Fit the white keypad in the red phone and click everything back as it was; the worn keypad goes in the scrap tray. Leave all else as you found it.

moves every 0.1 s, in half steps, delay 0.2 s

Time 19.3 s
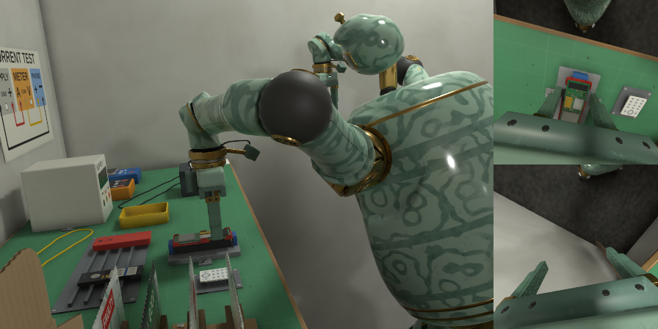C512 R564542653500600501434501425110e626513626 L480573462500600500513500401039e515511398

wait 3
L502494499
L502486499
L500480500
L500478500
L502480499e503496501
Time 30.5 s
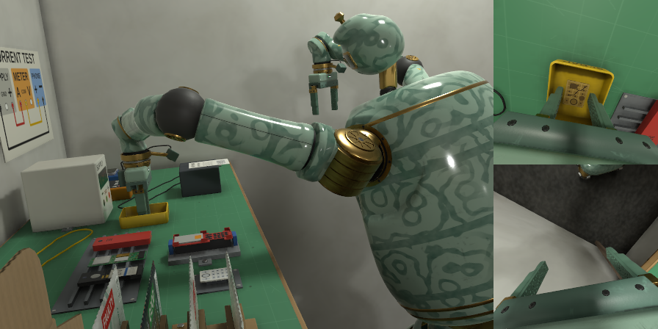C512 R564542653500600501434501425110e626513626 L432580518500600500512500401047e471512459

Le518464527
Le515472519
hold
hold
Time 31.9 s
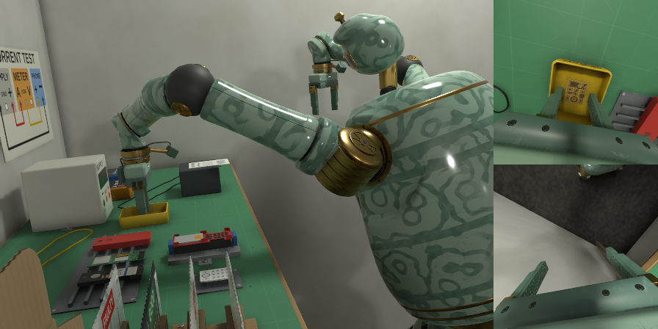C512 R564542653500600501434501425110e626513626 L432576518500600500512500401047e475505462

L534452439500500500503e505510417
L544472417e512514398
L549488408e521516394
L554498404e528524396
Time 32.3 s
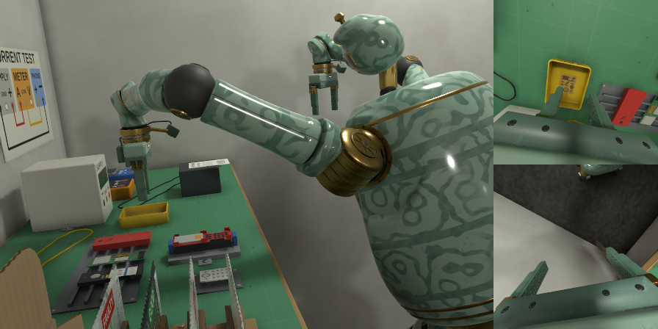C512 R564542653500600501434501425110e626513626 L437564510500600500512500401050e477506445

L552500405e530534401
L552500405e531550403
L554500406498500496503e531564412
L549502417e527568429
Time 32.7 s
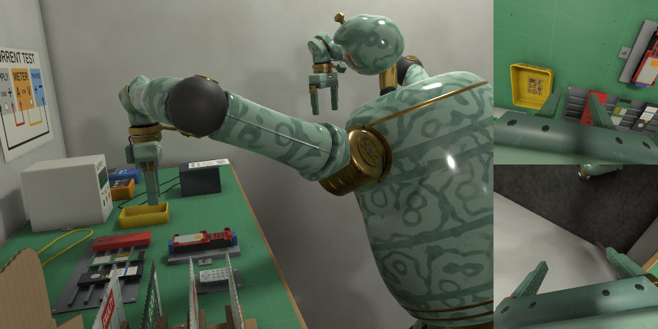C512 R564542653500600500434501425110e626513626 L449563486499600501512501401050e483514422

L540502432e517576449
L537500440497498497500
L528500455497500499500e512558473
L517500470e514518483
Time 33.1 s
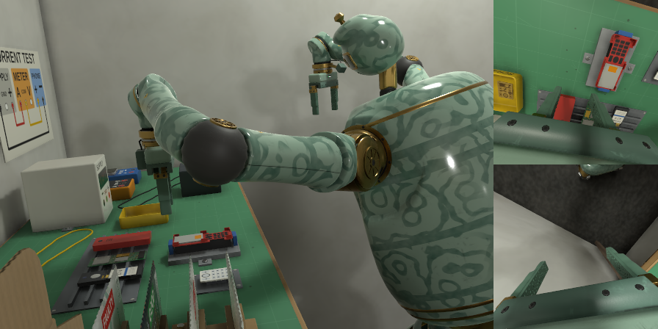C512 R564542653500600501434501425110e626513626 L457563472500600501512501401053e488532409

L515500476e521494482
L515500474
L515502474
L514500476
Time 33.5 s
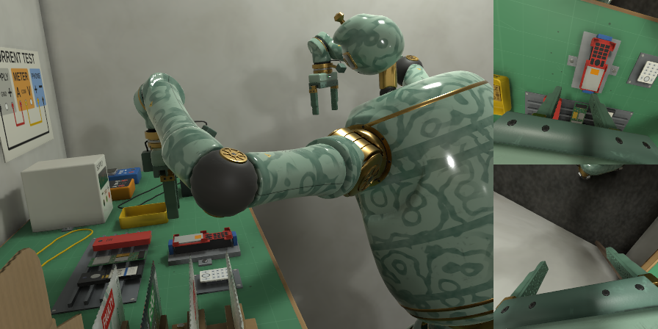C512 R564542653500600501434501425110e626513626 L461563466500600500511500401053e492534405

L513500479
L513500479
L515498474
L526498451
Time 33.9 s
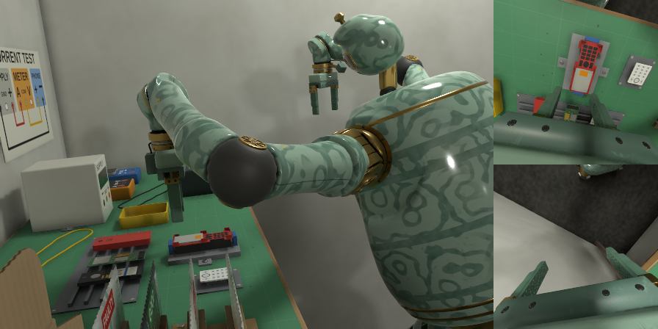C512 R564542653500600501434501425110e626513626 L463563461500600500512500401053e498530401

L542498422500498500500
L553498407
L554498406e614500460
L552510409e603518470
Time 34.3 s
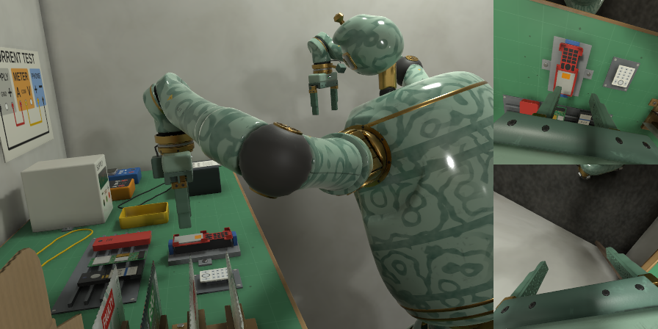C512 R564542653500600501434501425110e625513626 L470563448500600500512500401053e518525392

L546524416e592528476
L531540442e562536486
L516552471e527540492
L505544491e508534494
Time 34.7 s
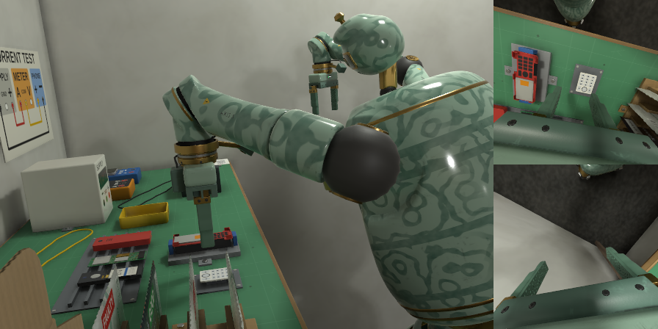C512 R564542653500600501434501425110e625513626 L481568429500600501512501401053e537532386

L501528497e501518497
hold
L500502500
hold
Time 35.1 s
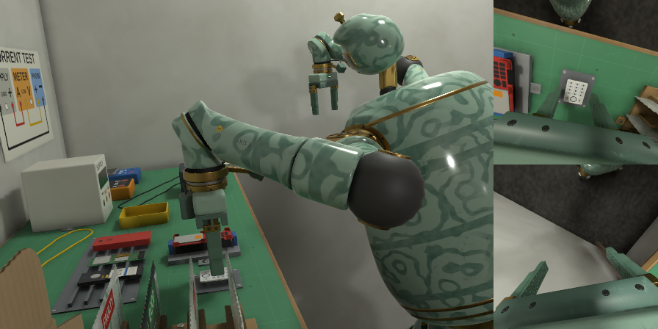C512 R564542653500600501434501425110e626513626 L481575428500600500512500401053e538537386

hold
hold
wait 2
L497506499
L496514500
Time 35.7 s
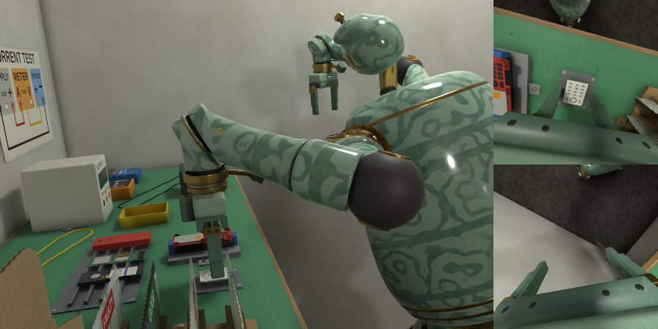C512 R564542653500600501434501425110e626513626 L481575428500600500512500401053e538537386

L496514500
L498510501
hold
hold
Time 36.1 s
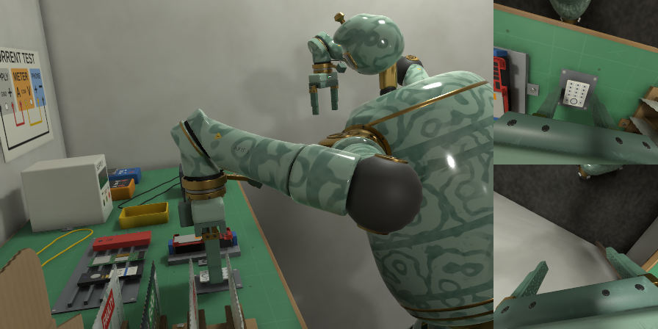C512 R564542653500600501434501425110e626513626 L480578428500600500512500401053e537538386

L502500499500500500481
hold
hold
hold
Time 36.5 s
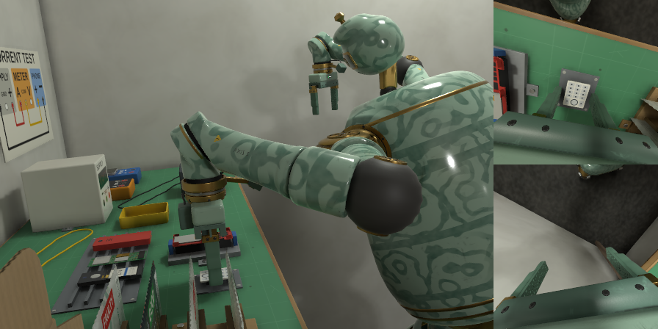C512 R564542653500600501434501425110e626513626 L480578428500600500512500401039e537538386

hold
L500498500500500500495
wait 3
L502488499
L501474502
L501460517e486476504
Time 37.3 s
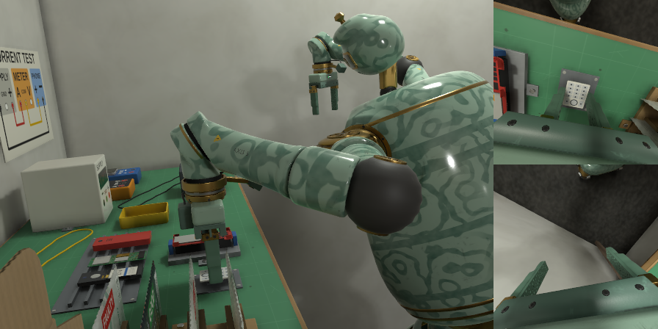C512 R564542653500600501434501425110e626513626 L480578428500600500512500401039e537537386

L499454538e470468507
L497466567e448464512
L497484591e427472517
L497494602e414482523
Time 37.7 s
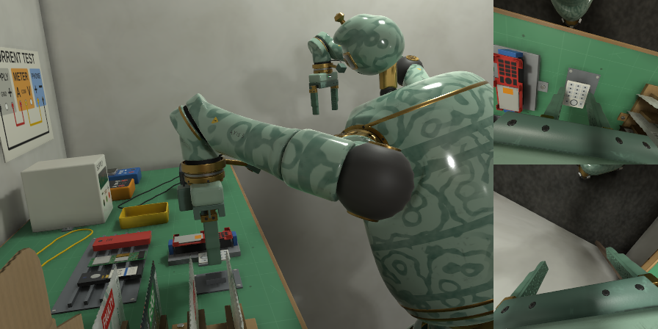C512 R564542653500600501434501425110e626513626 L480569436500600499512499401039e531530387

L498498599e408490530
L500504583e417500530
L499508566
L499514538
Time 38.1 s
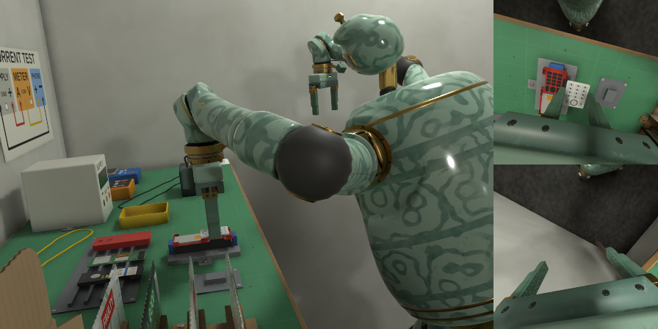C512 R564542653500600501434501425110e626513626 L480569457500600499512499401039e512527394

L499516513
L501510502
hold
hold
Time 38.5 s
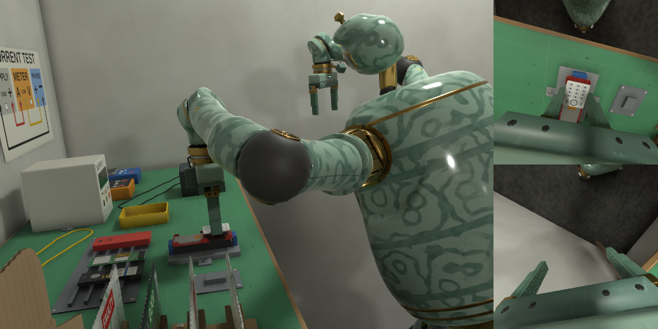C512 R564542653500600501434501425110e626513626 L480571462500600500512500401039e507529396

hold
hold
L501502497
L501506497
L501508497
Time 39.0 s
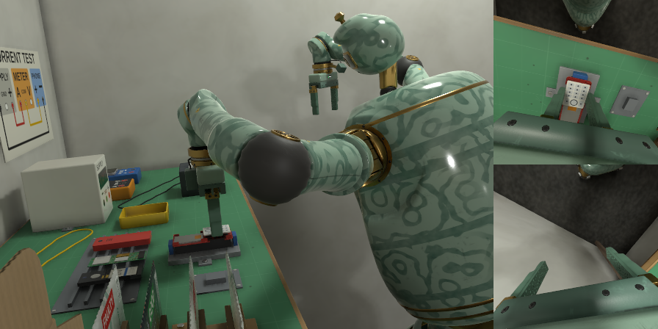C512 R564542653500600501434501425110e626513626 L480572462500600500512500401039e507529396

L500508500
L500508500
hold
L502502499
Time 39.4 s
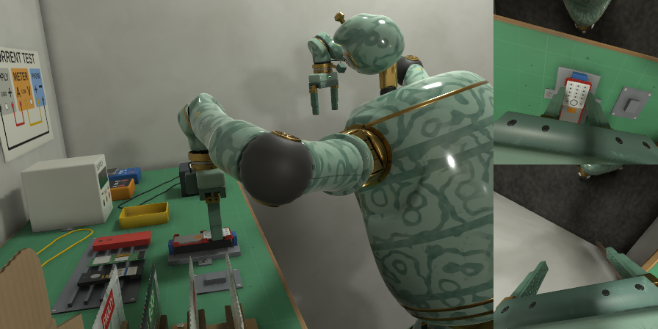C512 R564542653500600501434501425110e626513626 L480574462500600500512500401039e507529395

hold
hold
L502500499500500500515
hold
hold
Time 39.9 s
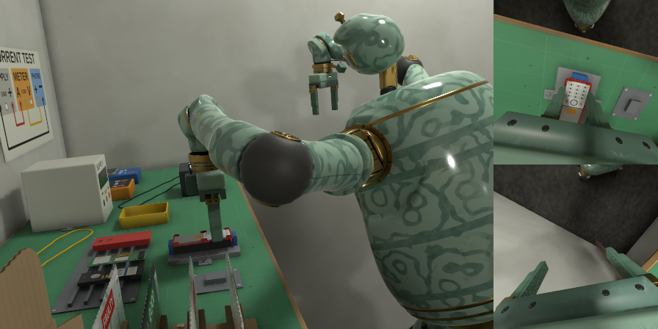C512 R564542653500600501434501425110e626513626 L480574461500600499512499401054e507529395

hold
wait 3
Le512472501
Le521446504
Le526438508
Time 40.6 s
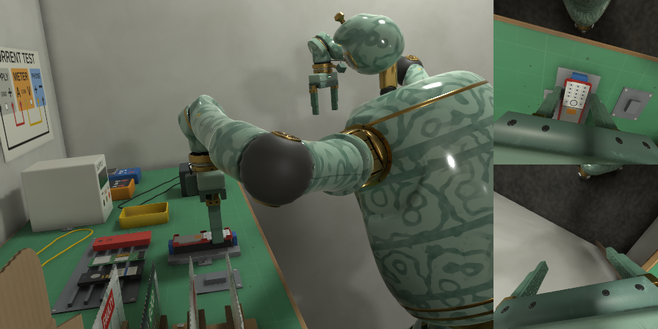C512 R564542653500600501434501425110e626513626 L480574461501600500512499401054e508527395

Le527436512
Le527434516
L500498500e529432520
Le530430528
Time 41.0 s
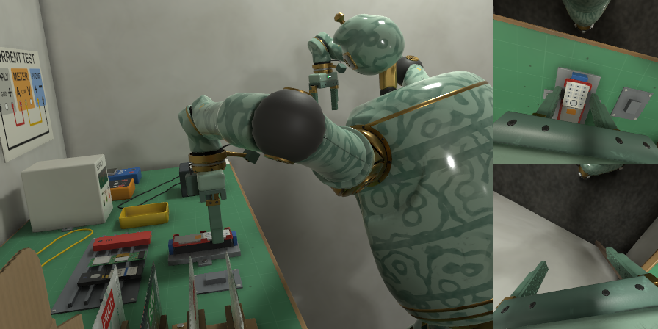C512 R564542653500600501434501425110e626513626 L480574461501600499513499401054e514513398

Le521448523
hold
hold
hold
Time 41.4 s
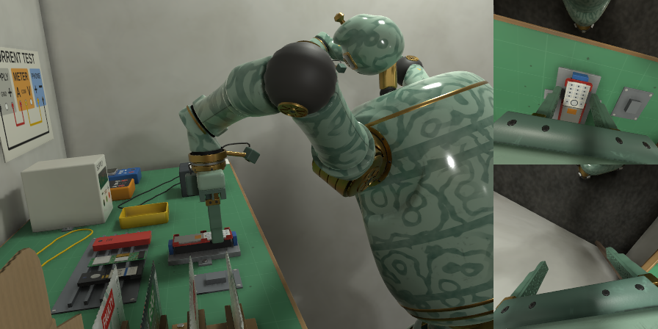C512 R564542653500600501434501425110e626513626 L480574462501600499513499401054e518502403

hold
L500488500500502500500
L497476499
L479466496
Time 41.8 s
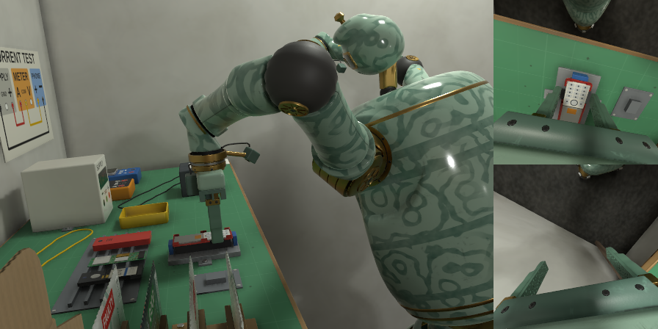C512 R564542653500600501434501425110e626513626 L480573462501600500512500401054e518502403

L456464494
L431476491500498500500
L412490489
L403498488
